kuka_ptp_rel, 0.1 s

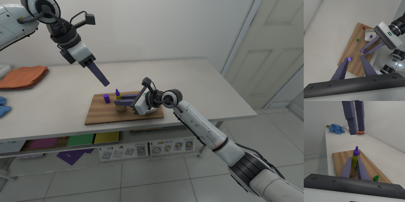R joints 40 7 -46 84 -117 46 -30, 550 165 74, 32 87 -38, 94 -35 -1, 21. L joints 92 46 -75 88 -90 88 -6, 566 217 179, 24 -21 -95, -74 -67 -4, 50. Torso joints 278. Camera 152 3 470, 71 2 -70, 3 -100 0

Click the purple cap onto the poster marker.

R: GRIP(0.0)
L: PTP_REL {A1 -2.81, A2 3.85, A3 0.91, A4 2.49, A5 -0.60, A6 -5.08, A7 0.45}
